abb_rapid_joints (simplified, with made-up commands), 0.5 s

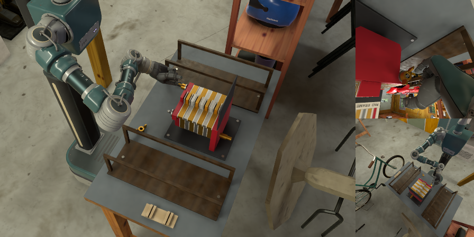R joints 70 18 -111 123 -2 -83 -54, 462 103 969, 99 14 6, -1 41 -91, 46, tips 15 5 124, 15 88 125, 6 44 74, -10 40 65, -21 39 58. Torso joints 748. Base. Camera 834 -763 2048, -23 52 -82, 91 41 0
MoveAbsJ [69.8,17.5,-110.7,123.1,-1.7,-82.6,-54.1], v10, fine, tool0;
g_MoveTo 45.9;
Set_thumb [15.4,5.1,124.4];
Set_index [15.2,88.3,125.5];
Set_middle [6.5,43.6,73.8];
Set_ring [-10.1,40.0,65.2];
Set_little [-21.3,39.0,58.5];
Set_torso [748.2];
Set_base [0.0,0.0,0.0];

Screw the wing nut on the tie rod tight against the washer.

MoveAbsJ [72.3,17.8,-103.4,128.1,8.4,-92.3,-54.0], v100, fine, tool0;
g_MoveTo 45.7;
Set_thumb [15.4,5.2,124.4];
Set_index [15.2,89.3,125.4];
Set_middle [6.5,43.7,73.9];
Set_ring [-10.3,40.7,65.5];
Set_little [-21.3,39.3,58.8];
